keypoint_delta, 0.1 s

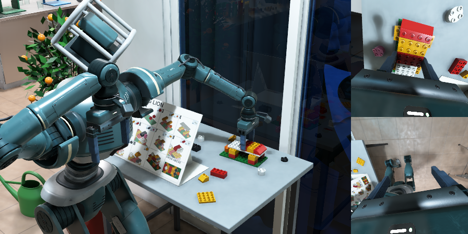R -184 552 1046, 0 100 0, -54 0 -84, 110. L 290 918 1746, 0 100 0, -60 0 -80, 62. Base. Camera 988, -1 41 91, 100 3 0

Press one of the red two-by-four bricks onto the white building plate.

R500499500 L501502500504500508492500492
